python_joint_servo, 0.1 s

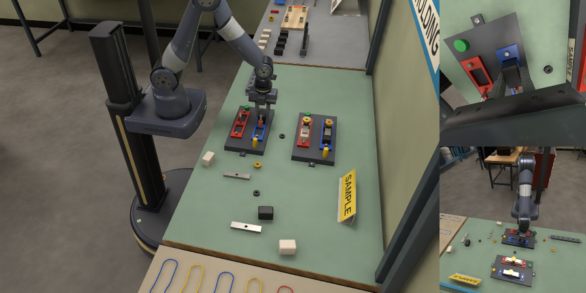R joints -9 36 104 0 40 99, 441 59 911, 0 0 -100, 100 0 0, 31. Torso joints 546. Base. Camera 631 -1111 1816, -23 70 -67, 96 26 -6
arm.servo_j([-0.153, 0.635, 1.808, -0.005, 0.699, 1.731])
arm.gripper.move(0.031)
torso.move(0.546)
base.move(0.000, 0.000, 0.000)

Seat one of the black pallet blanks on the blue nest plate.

arm.servo_j([-0.153, 0.645, 1.811, -0.005, 0.685, 1.729])
arm.gripper.move(0.022)
